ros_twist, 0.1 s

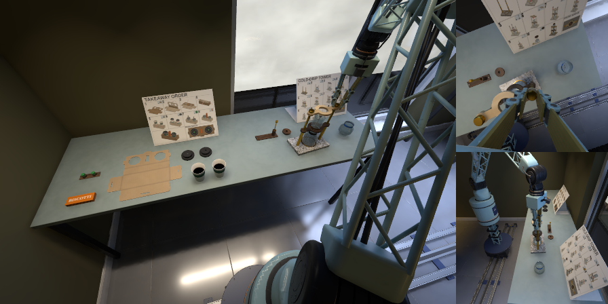R 736 -587 295, 0 0 -100, -47 -88 0, 26. Base. Camera 56 192 847, 64 -16 -75, -24 -97 0

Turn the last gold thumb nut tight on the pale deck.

twist: {linear: {x: -0.002, y: 0.003, z: 0.000}, angular: {x: -0.02, y: 0.00, z: -0.03}}
gripper: {position: 0.000}
cmd_vel: {linear: {x: 0.000, y: 0.000}, angular: {z: 0.00}}
